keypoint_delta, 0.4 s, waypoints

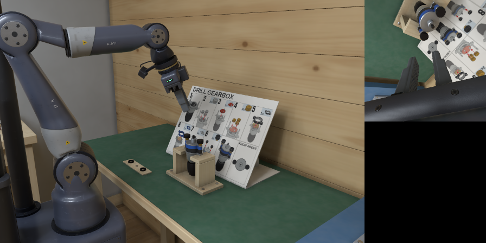R 8 220 935, 38 91 15, 4 -18 98, 24. Base. Camera 492, 0 28 96, 100 1 0

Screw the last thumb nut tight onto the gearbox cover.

R497498499503499501503499501
